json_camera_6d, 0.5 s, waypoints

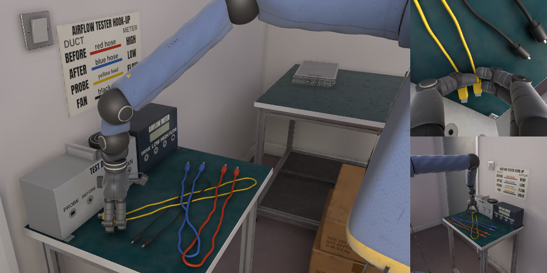R -248 249 1078, -6 92 39, 10 39 -91, 4, tips 0 -17 158, 15 3 159, -15 15 160. Camera 685, 1 -91 -42
{"arm": {"position": [-0.248, 0.249, 1.078], "rotation": [0.993, 0.012, 0.116, 0.102, 0.395, -0.913], "gripper": 0.004, "thumb": [0.000, -0.017, 0.158], "index": [0.015, 0.003, 0.159], "middle": [-0.015, 0.015, 0.160]}}

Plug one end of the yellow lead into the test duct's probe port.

{"arm": {"position": [-0.253, 0.233, 1.063], "rotation": [0.997, 0.037, 0.061, 0.042, 0.394, -0.918], "gripper": 0.000, "thumb": [0.000, -0.011, 0.155], "index": [0.015, -0.001, 0.157], "middle": [-0.015, 0.009, 0.157]}}
